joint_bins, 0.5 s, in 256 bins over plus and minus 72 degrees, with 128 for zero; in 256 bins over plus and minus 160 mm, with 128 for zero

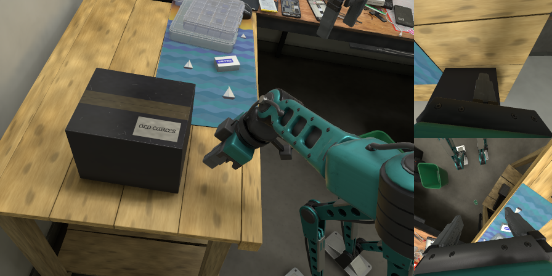R joints 93 3 -79 86 92 -101 84, 404 65 247, 0 0 -100, 0 100 0, 94. L joints 34 102 -63 126 50 -54 78, 340 483 92, 36 29 -89, -55 84 5, 0. Torso joints 160. Camera 60 803 680, 44 -46 -77, -62 -78 11

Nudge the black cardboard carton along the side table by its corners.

128 128 128 128 128 128 128 255 122 114 116 122 86 122 174 1 128
